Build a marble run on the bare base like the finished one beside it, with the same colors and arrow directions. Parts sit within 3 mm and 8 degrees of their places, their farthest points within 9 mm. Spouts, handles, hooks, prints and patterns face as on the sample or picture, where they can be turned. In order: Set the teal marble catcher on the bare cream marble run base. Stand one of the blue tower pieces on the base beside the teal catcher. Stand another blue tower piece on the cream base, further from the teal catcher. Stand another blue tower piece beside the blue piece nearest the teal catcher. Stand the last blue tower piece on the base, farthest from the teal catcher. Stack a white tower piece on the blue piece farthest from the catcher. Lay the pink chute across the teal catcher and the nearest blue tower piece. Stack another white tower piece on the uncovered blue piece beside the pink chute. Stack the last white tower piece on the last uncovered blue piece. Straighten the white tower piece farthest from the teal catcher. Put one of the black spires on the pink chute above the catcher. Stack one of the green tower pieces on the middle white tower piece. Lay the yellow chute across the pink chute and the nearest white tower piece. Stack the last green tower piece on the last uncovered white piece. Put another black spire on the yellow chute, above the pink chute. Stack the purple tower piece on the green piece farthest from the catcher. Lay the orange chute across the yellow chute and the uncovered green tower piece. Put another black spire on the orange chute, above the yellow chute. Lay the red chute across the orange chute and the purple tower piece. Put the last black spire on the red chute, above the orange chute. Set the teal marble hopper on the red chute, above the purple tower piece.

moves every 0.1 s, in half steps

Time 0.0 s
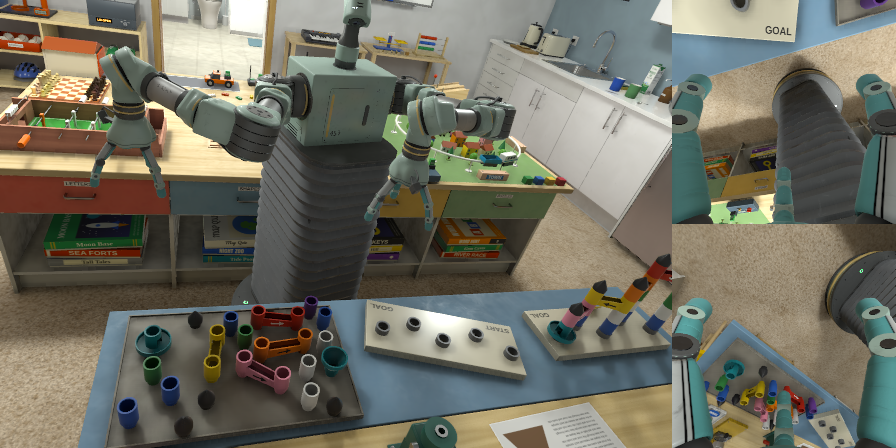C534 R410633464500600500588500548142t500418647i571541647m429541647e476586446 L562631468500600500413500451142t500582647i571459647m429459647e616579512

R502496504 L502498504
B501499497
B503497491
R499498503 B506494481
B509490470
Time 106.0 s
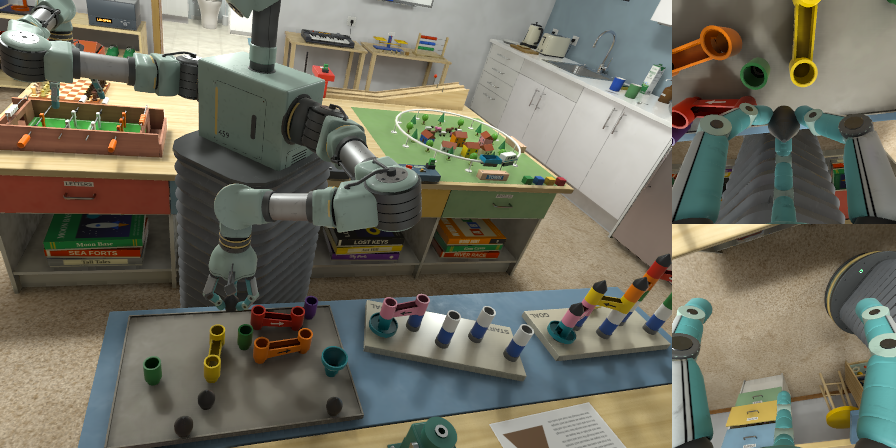C534 R324633567500600500586500449142t500418647i571541647m429541647e341587502 L479667413500600500420499440025t500521646i518489646m483490646e546588408

L668470500
L669470506
L668472513
L668472518
L666472525
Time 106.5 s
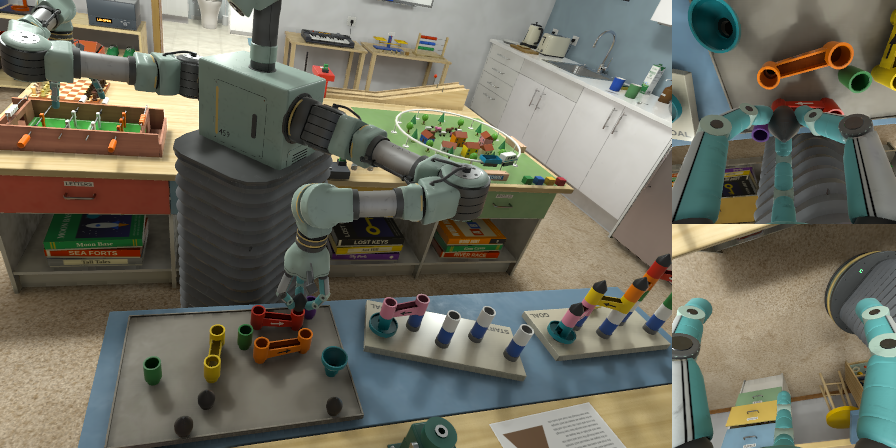C534 R324633567500600500586500449142t500418647i571541647m429541647e341587501 L514661414499600500420499440025t500521646i518489646m483490646e582593433

L666472529
L665472536
L659474539e560570655
L645478541e541544637
L626484538e531520620
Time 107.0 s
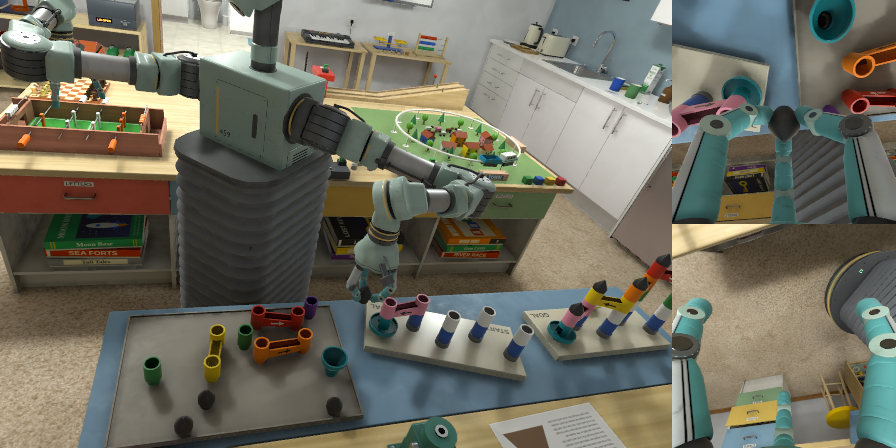C534 R324633567500600501586500449142t500418647i571541647m429541647e341587501 L548656422498600500420499440025t500521646i518489646m483490646e600611468

L599490531500498496500e520504590
L574496524e510498561
L541498514
L520498506
hold
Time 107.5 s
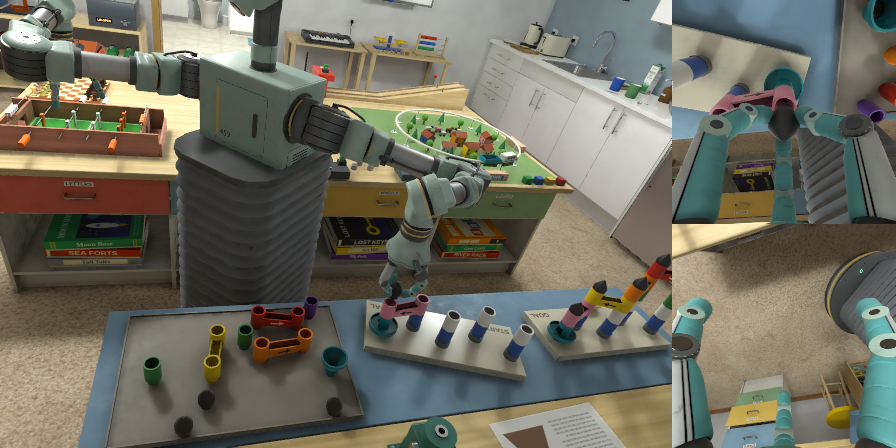C534 R324633567500600501586500449142t500418647i571541647m429541647e341587501 L563656426500600500421500439025t500521646i518489646m483490646e603612482

hold
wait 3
L499498503
L497498503
Lm524516485
hold
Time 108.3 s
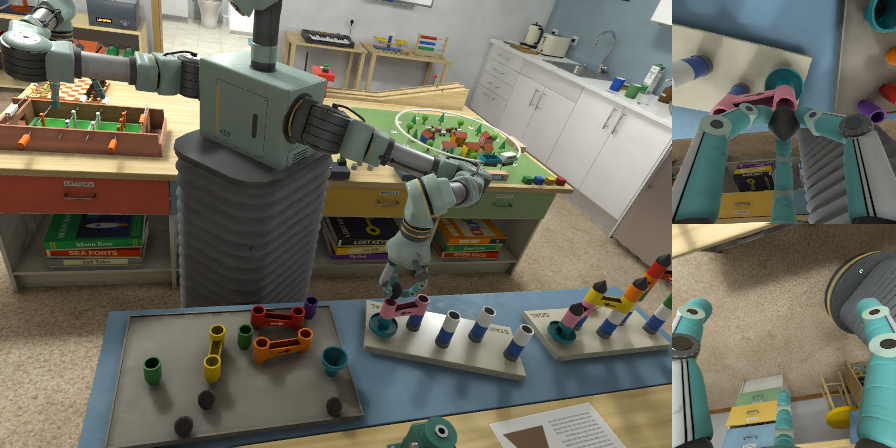C534 R324633567500600501586500449142t500418647i571541647m429541647e341587501 L562655426500600500421500439025t500521646i518489646m483490646e603611482

hold
L499508503t500477488i473516482m526517483
L499520503t500476487i471517480m528517481
L499524503
L501520502
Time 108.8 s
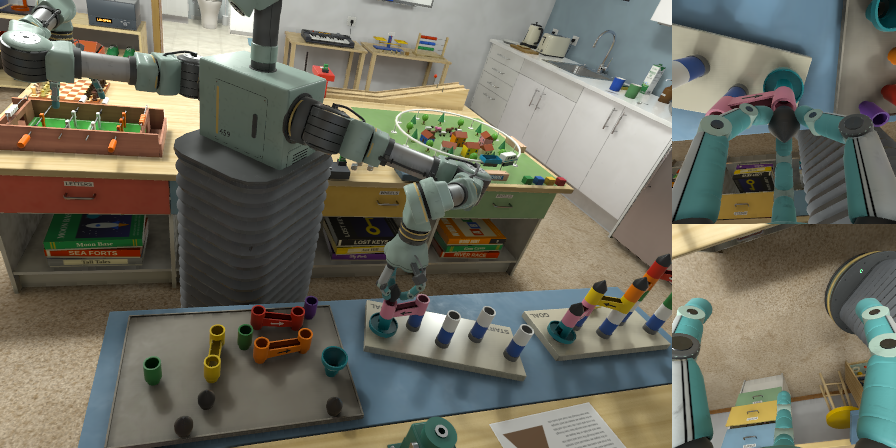C534 R324633567500600501586500449142t500418647i571541647m429541647e341587501 L562658427500600500421500439024t500521646i517489646m483490646e603612482

L501516502
L501516502
L501522502
L503530501
L503538503e499518507
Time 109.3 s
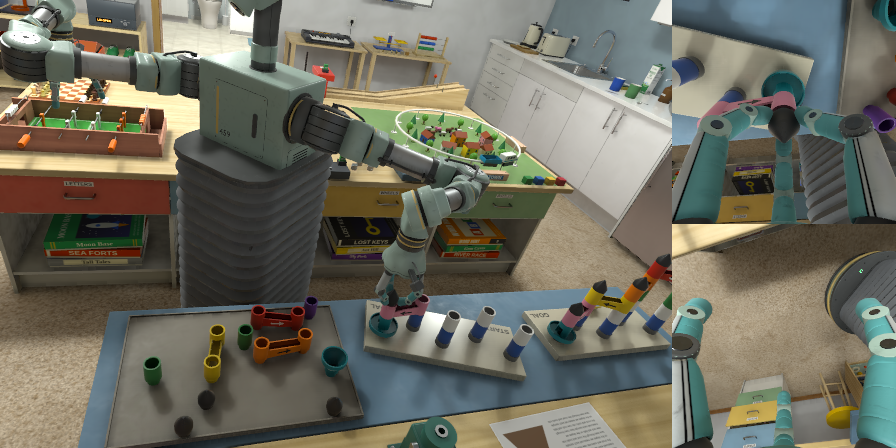C534 R324633567500600501586500449142t500418647i571541647m429541647e341587501 L562663427500600500421500439024t500520646i517489646m483490646e603614483

L503540503t500476487m528518480e496522506
L503532503i471518480m530517479
Lt500475486i470519478m530518478
Li469519478
hold
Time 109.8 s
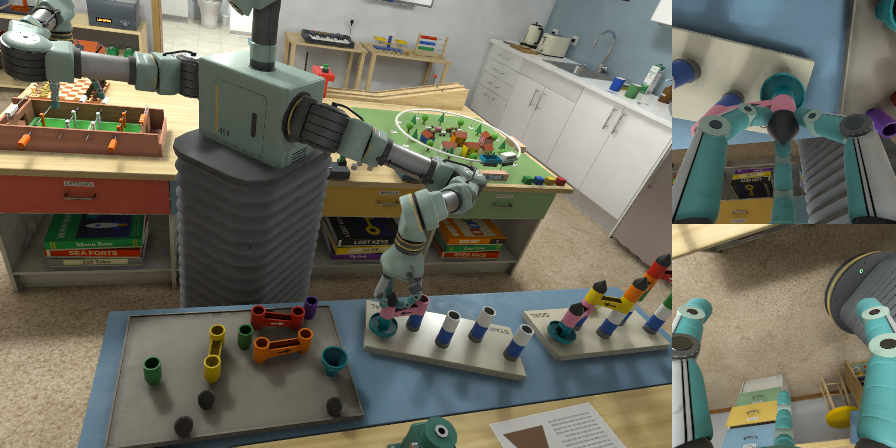C534 R323634568500600500586500449142t500418647i571541647m429541647e341587501 L562665426501600499421500439024t500519645i517489645m483489644e602616483

hold
L503518503t500481491i476515486m524515486
L502510504t500493498i491506497m509506497
L501508502t500501500i500500501m500500501
L501506502t500502500i501499500m499499500
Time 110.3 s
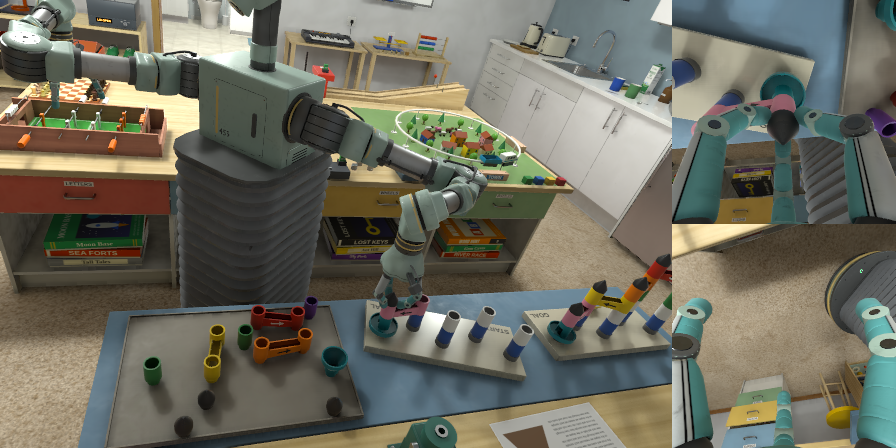C534 R324633567500600501586500449142t500418647i571541647m429541647e341587501 L562665426501600499421500439026t500520645i518488646m482488645e602615483

L501502502t500503500i502499500m498499500
L499492503t500504499i503499499m497499499
L500478504t500506500i505498500m495498500
L500464504t500506501i505498501m494498501
L501446502i504499501
